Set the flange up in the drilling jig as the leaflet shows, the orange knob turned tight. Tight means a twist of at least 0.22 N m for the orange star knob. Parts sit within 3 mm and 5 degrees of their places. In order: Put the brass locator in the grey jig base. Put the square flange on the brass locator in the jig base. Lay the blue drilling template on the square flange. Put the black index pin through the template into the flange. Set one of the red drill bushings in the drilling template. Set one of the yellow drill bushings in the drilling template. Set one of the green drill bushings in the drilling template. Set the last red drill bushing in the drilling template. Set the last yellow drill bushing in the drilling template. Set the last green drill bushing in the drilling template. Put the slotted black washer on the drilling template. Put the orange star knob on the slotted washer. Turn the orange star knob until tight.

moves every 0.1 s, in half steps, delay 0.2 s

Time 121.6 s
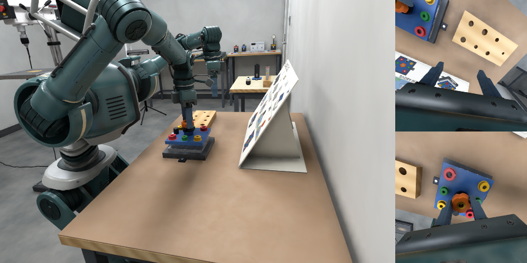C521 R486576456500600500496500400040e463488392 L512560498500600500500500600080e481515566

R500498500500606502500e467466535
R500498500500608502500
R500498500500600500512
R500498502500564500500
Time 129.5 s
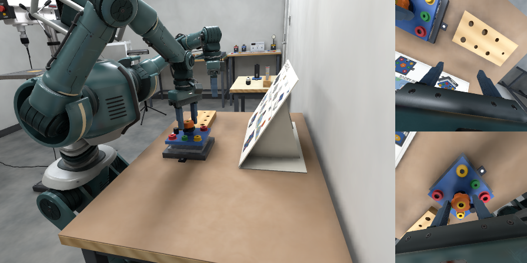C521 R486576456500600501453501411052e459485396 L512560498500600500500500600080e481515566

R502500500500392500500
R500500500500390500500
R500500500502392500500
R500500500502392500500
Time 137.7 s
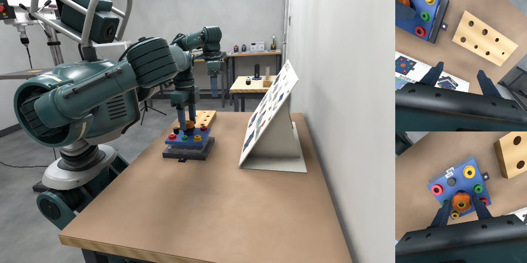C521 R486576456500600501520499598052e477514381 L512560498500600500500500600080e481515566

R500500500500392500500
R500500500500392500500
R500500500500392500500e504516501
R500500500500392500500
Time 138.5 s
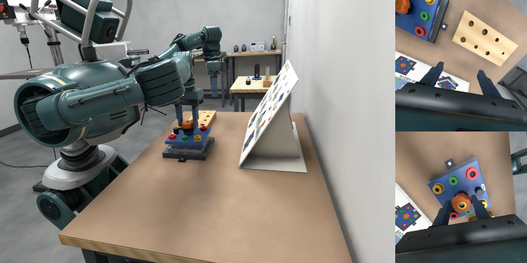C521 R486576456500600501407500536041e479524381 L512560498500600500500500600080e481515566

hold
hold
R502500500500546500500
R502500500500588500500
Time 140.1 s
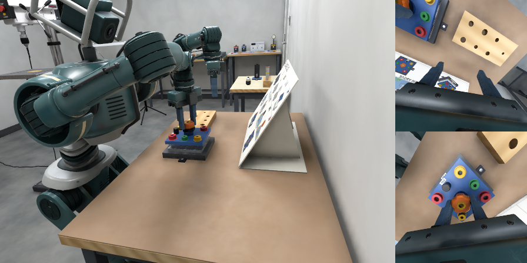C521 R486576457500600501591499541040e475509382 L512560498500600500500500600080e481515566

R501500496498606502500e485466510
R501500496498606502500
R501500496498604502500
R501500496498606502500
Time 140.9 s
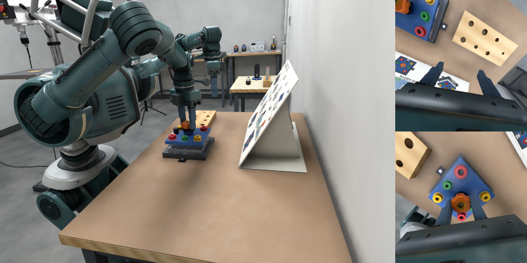C521 R486577456501600500541500409040e468495388 L512560498500600500500500600080e481515566

R500498498500592502500
R500498500500584502500e478472519
R500498500502582502500
R500498500502582500500
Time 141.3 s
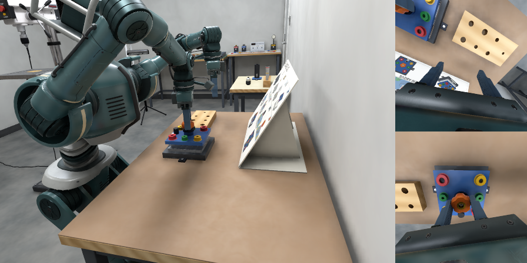C521 R486577456500600500483500402040e463489392 L512560498500600500500500600080e481515566

R500498500500582500500
R500498500500584502500
R500498500500586500500
R500498502500578500500
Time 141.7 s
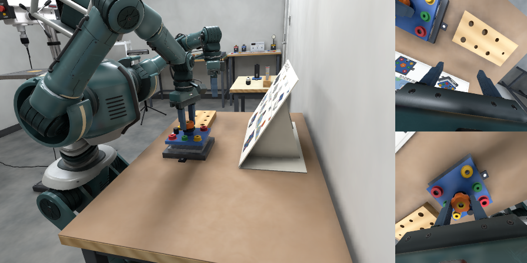C521 R486577456500600501425500434042e459484397 L512560498500600500500500600080e481515566

R500498502500550500500
hold
hold
hold
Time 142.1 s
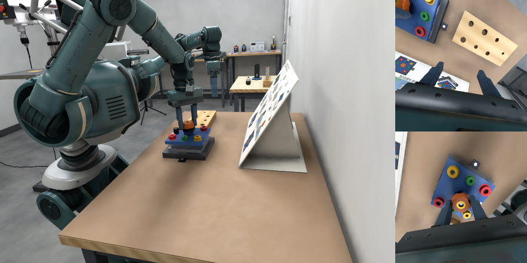C521 R486577456500600501410500456040e456481400 L512560498500600500500500600080e481515566

R502500500500506500514
hold
hold
hold
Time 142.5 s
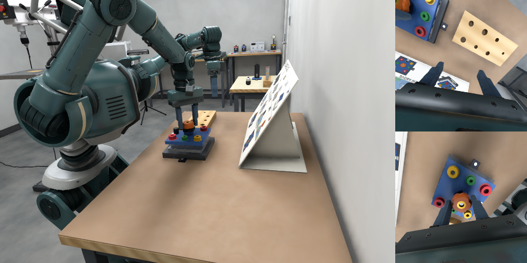C521 R486577456500600501409500458053e456481400 L512560498500600500500500600080e481515566

R498490498
R498472498
R495454491500500500506
R484444474
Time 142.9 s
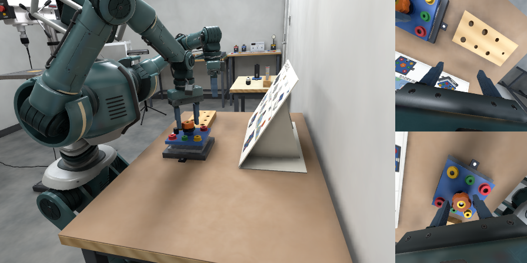C521 R486572456500600501409500458054e454480399 L512560498500600500500500600080e481515566

R474440457498500500514
R466440444
R463444439500500500509
R464454443
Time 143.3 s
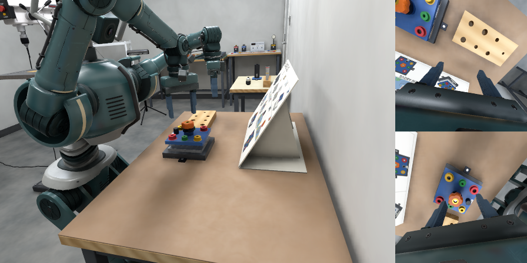C521 R480559446500600500409501459072e445474389 L512560498500600500500500600080e481515566

R469468450498500502503
R477486463e482504456
R486498476e497510466
hold
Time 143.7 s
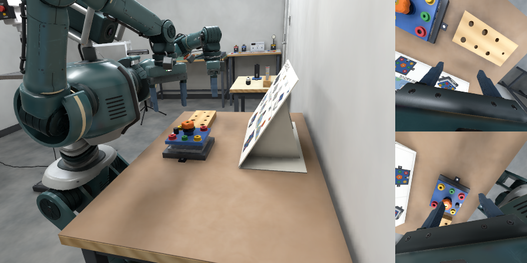C521 R473553436500600500409500458080e437473376 L512560498500600500500500600080e481515566

R500500498
hold
hold
hold
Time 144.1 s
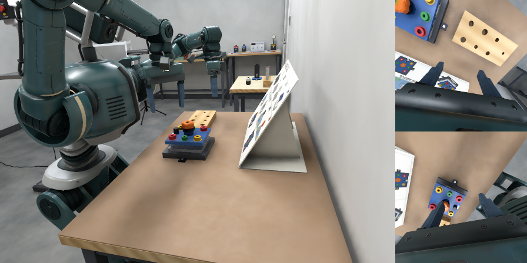C521 R473553435500600500409500459080e437473374 L512560498500600500500500600080e481515566

hold
hold
hold
hold
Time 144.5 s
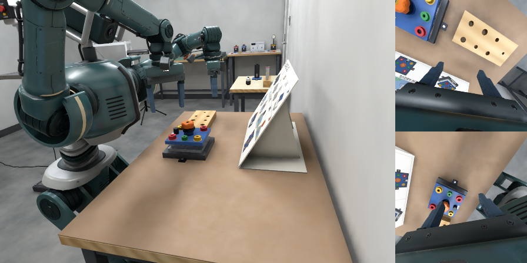C521 R473553435500600500409500459080e437473374 L512560498500600500500500600080e481515566

hold
hold
hold
hold
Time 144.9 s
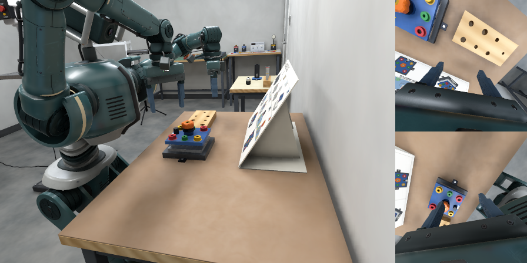C521 R473553435500600500409500459080e437473374 L512560498500600500500500600080e481515566

done
